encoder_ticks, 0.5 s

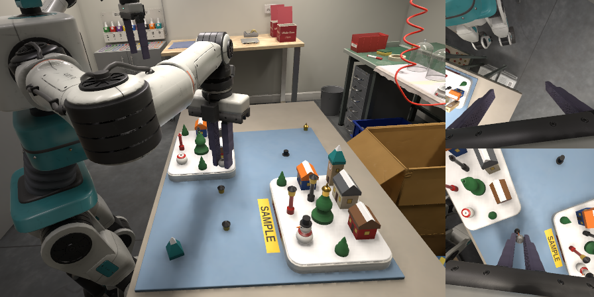R joints 99 85 -96 126 -88 92 12, 335 -368 103, 0 0 -100, 48 -88 0, 19. L joints 131 53 -105 113 -61 98 -121, 373 235 264, 0 0 -100, 0 100 0, 128. Torso joints 371. Base. Camera 42 -856 473, 45 74 -51, 83 -55 -6
3179,3018,952,3483,1049,3096,2190,19,3539,2656,853,3338,1356,3159,668,128,371,0,0,2048

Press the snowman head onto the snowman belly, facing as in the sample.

3245,2935,900,3569,1079,3080,1917,0,3539,2657,853,3339,1356,3158,668,128,371,0,0,2048
